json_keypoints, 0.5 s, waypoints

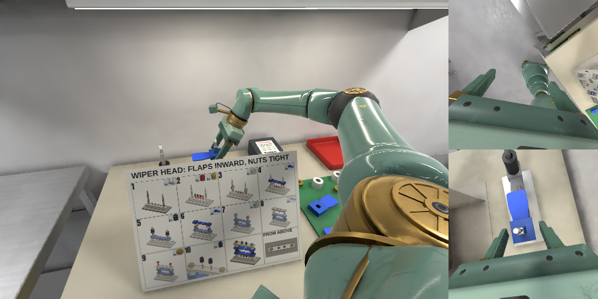R 502 -477 150, 29 41 -86, 81 -59 -1, 64. L 424 304 402, 0 0 -100, 0 -100 0, 110. Base. Head -49 35. Camera 106 -66 567, 54 -61 -58, -75 -66 0
{"right": {"points": [467.1, -526.7, 253.5, 468.2, -452.6, 150.1, 536.4, -502.2, 149.7]}, "left": {"points": [424.5, 303.7, 521.7, 424.5, 238.6, 401.7, 424.4, 368.6, 401.6]}, "base": [0.0, 0.0, 0.000], "head": [-0.850, 0.619]}

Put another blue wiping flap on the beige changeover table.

{"right": {"points": [467.9, -526.5, 260.3, 481.1, -461.5, 156.8, 524.3, -492.8, 156.4]}, "left": {"points": [424.5, 303.6, 521.6, 424.6, 238.5, 401.6, 424.5, 368.5, 401.6]}, "head": [-0.848, 0.620]}
